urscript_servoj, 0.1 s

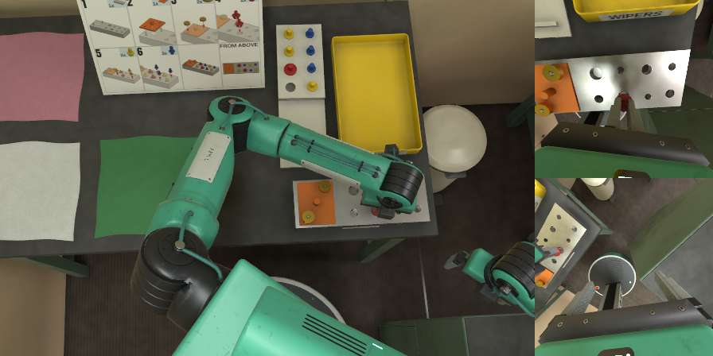R joints 76 56 -78 136 -94 96 -101, 398 -216 1094, 0 0 -100, 0 -100 0, 110. L joints 54 21 -77 108 58 -99 104, 464 12 936, 0 0 -100, 40 -92 0, 12. Torso joints 757. Base. Camera 88 72 2221, 21 15 -97, 57 -82 0
servoj([1.3351, 0.9827, -1.3538, 2.3752, -1.6485, 1.6779, -1.7674]) # right
rq_move(0) # right
servoj([0.9512, 0.3588, -1.3379, 1.8780, 1.0137, -1.7256, 1.8145]) # left
rq_move(228) # left
set_torso([0.757])
set_base([0.000, 0.000, 0.0000])

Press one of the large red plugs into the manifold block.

servoj([0.9437, 0.3580, -1.3432, 1.8712, 1.0043, -1.7163, 1.8114]) # left
rq_move(255) # left
set_base([0.000, 0.000, 0.0001])
